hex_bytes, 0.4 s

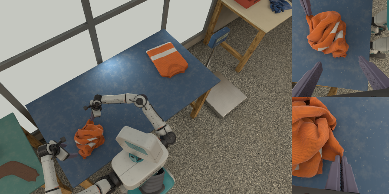R -375 1621 715, -32 94 -13, -37 1 93, 3. L -441 1425 406, 21 94 27, 78 0 -62, 90. Base. Camera 1684, 2 87 49, 100 -3 0

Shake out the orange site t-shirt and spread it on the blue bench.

80C8207E3800800800FEB8008008008008008004C0800800800
